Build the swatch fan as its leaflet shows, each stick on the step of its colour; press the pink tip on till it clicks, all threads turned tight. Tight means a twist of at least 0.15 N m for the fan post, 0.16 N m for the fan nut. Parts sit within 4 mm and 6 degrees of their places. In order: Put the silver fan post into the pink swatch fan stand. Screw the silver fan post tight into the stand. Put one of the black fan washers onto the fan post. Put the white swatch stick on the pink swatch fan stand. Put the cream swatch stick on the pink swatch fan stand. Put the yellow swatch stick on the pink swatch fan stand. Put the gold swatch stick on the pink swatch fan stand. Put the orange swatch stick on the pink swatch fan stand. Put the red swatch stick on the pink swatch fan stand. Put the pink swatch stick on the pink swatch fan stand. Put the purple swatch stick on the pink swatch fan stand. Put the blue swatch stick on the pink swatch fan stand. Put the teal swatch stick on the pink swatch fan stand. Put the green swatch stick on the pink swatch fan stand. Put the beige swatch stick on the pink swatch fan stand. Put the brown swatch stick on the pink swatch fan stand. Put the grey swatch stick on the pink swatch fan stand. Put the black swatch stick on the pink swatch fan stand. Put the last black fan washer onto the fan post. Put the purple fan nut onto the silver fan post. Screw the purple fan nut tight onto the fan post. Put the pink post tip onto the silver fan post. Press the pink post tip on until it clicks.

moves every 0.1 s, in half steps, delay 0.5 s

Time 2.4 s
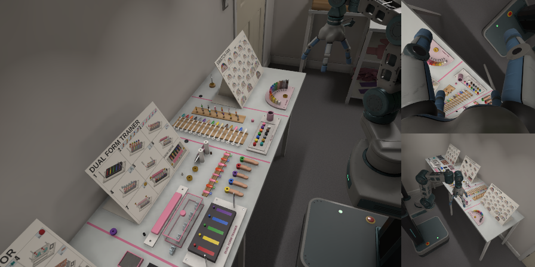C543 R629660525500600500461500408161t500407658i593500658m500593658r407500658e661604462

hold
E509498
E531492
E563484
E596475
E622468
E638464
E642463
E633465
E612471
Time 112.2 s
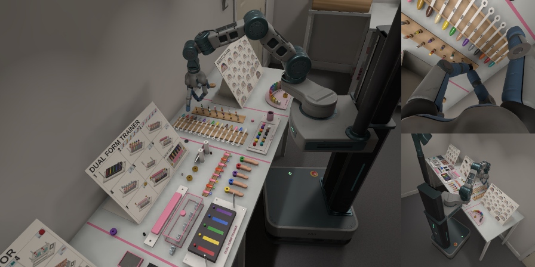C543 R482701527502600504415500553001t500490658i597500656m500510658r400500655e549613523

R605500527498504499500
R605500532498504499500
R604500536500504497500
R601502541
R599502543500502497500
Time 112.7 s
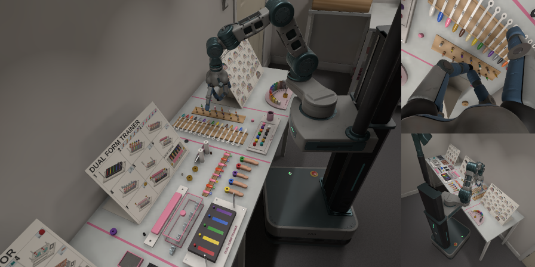C543 R509697521502600504420499560001t500490658i597500656m500510658r402500655e573602524

R598502544498502499500
R598502544
R597504546500502497500
R596504548501504498500
R596504548
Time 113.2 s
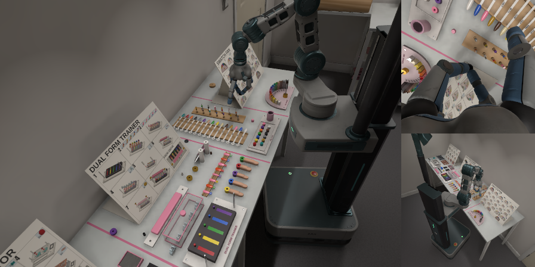C543 R537697530502600504422499563001t500490658i597500656m500510658r402500655e598596528

R598504549
R596506548
R594508547500502497500
R588508545
R577508540501502498500
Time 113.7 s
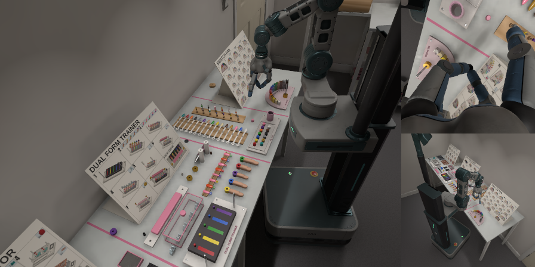C543 R563698542502600503424500564001t500490658i597500656m500510658r402500655e621595529

R565510533
R550510526e513496495
R535512520
R520512509
R507508505
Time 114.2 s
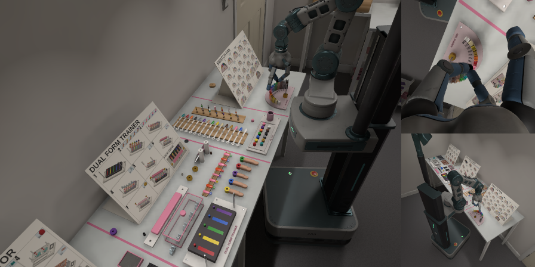C543 R590700556503600502424500565001t500490658i597500656m500510658r402500655e639595521

hold
R502500501
hold
hold
hold
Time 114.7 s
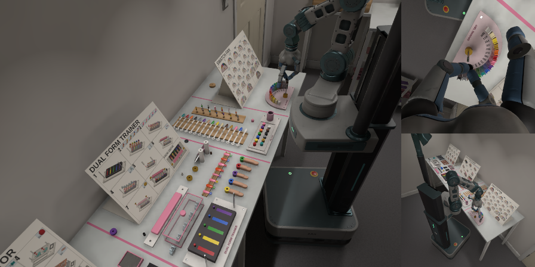C543 R600703562503600503425500566001t500490658i597500656m500510658r402500655e641595520

hold
R500506500
R500514500
R498524499
R498532499
R500534500
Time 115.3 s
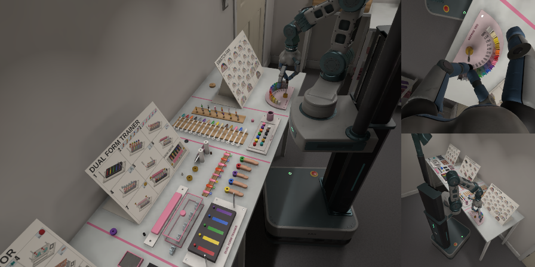C543 R601703562503600503425500566001t500490658i597500656m500510658r402500655e641595520

R502532501e489504516
R500526500e491506513
R501520498e491506509
R497512500e497502505
R500510500e498502503
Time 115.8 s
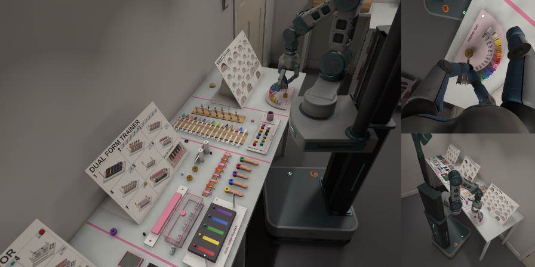C543 R600709562503600503425501566001t500490658i597500656m500510658r402500655e638595523

Re498502503
hold
hold
hold
R500510500499500502500t500511494m500482489r502500501
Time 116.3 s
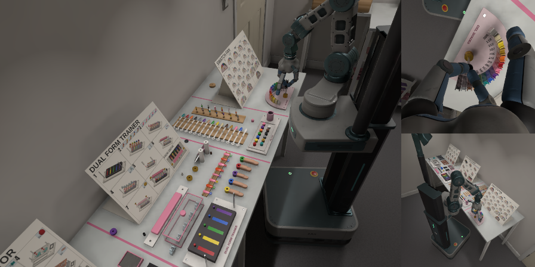C543 R601714562503600503425500566001t500490657i597500656m500510658r402500655e635596526

R500518500t500509495m500486491
R500530500t500507496m500488493r501500501
R500536500t500506497m500491495
R500534500t500505498i502500499m500492496r497500499
R500528500t500504498i505500497m500493497r495500497
R500520500i508500496m500494497r493500496
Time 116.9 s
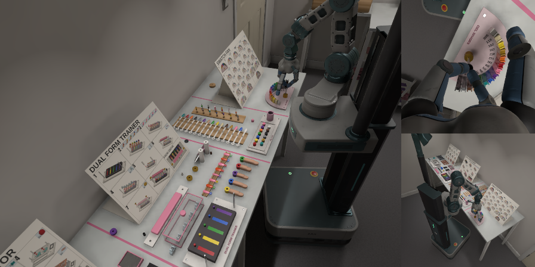C543 R601715562503600503425500566001t500490657i597500656m500510658r402500655e634596527

R500514500i509500495m500495497r492500495
Rt500503499i508500495m500495498r492500495
Ri507500496r492500496
Ri506500496m500495498r494500496
Ri505500497r495500497
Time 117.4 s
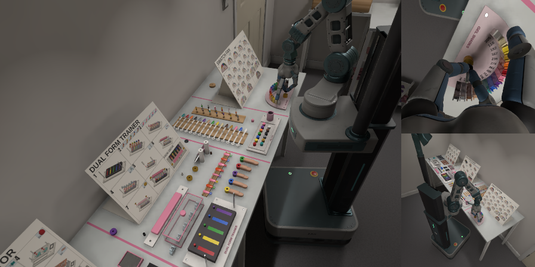C543 R600723562503600503425500566002t500490658i599500655m500510658r401500655e629598532

R500500500i504500498m500496498
Ri503500498r497500498
hold
Ri503500498
R500500500i504500497
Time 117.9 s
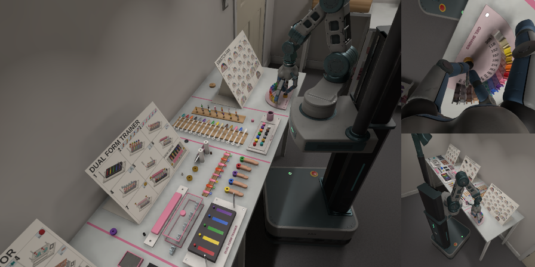C543 R600724562502600503425500566002t500489658i610500649m500510658r389500649e628599533

hold
hold
hold
hold
Rt500501499m500498499
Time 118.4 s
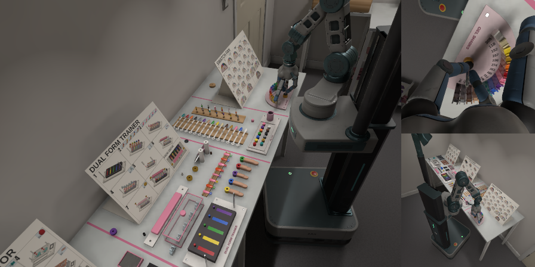C543 R601724562502600503425500566002t500489658i615500646m500511658r386500646e628598533

Rt500499500m500501500
Rt500497500m500502500
Rt500496500m500504500
Rt500489500i502500499m500511500r497500498
Rt500491500i504500497m500509500r494500495
Rt500494500i505500496r493500494
Ri504500496r494500495
Rr495500496
Ri502500498m500500499
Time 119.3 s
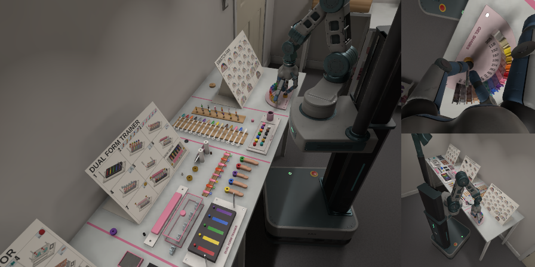C543 R601724562502600503425500566009t500486658i618500643m500513658r386500646e628598533

hold
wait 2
R500490500t500493499m500507500
R500476500t500482499m500519500
R500454500t500471500m500530500e539492466
R500438500t500465500m500537500e548492453
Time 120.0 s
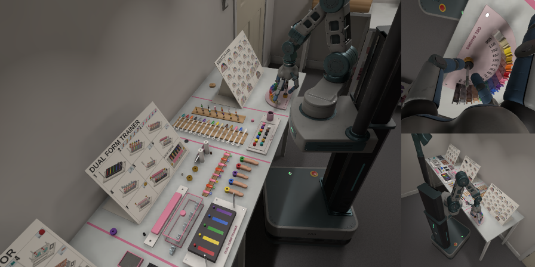C543 R601724562502600503425500566024t500478658i624500638m500521657r376500638e628598533

R498436496500502500500t500462500m500540500
R490446493500504500500t500469500m500533500
R470464487500512500500
R453480472500520500500m500510499
R435490457500528500500
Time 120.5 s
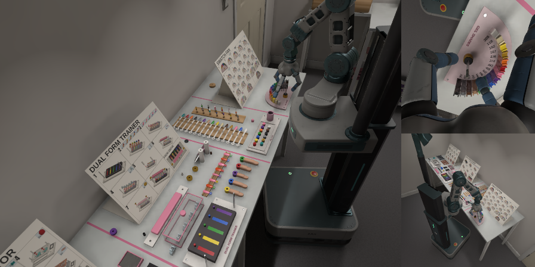C543 R600717562502600503425500566067t500456658i624500638m500542658r376500638e632597529

R420496447500534500500
R416498439499538502500
R417498434499540502500
R419498431499540502500
R421500428498538503500
